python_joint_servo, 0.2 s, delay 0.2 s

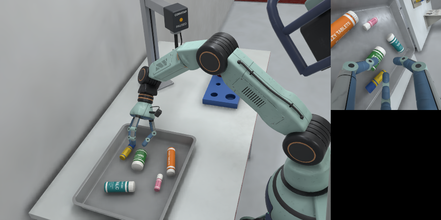R joints 23 39 81 51 77 -70, 539 -46 98, 9 74 -67, 90 22 37, 40, tips 0 -28 146, 24 14 147, -24 14 147. Torso joints 235. Camera 176 775 950, 22 -75 -63, -97 -21 -8
arm.servo_j([0.408, 0.682, 1.408, 0.891, 1.346, -1.223])
arm.gripper.move(0.040)
arm.move_thumb(0.000, -0.028, 0.146)
arm.move_index(0.024, 0.014, 0.147)
arm.move_middle(-0.024, 0.014, 0.147)
torso.move(0.235)

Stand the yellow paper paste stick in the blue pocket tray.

arm.servo_j([0.436, 0.813, 1.206, 0.896, 1.328, -1.118])
arm.gripper.move(0.039)
